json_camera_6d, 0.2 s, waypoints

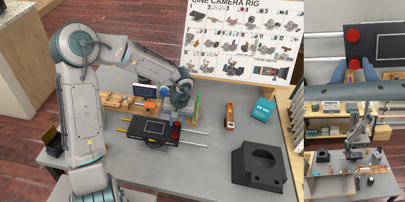R 101 89 878, 2 70 71, -98 -12 15, 34. Base. Camera 795, -2 -71 -71
{"arm": {"position": [0.101, 0.089, 0.878], "rotation": [-0.192, 0.699, -0.689, -0.981, -0.122, 0.151], "gripper": 0.034}, "base": [0.000, 0.000, 0.000]}

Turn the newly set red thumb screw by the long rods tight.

{"arm": {"position": [0.101, 0.089, 0.877], "rotation": [0.249, 0.683, -0.687, -0.968, 0.190, -0.161], "gripper": 0.034}, "base": [0.000, 0.000, 0.000]}
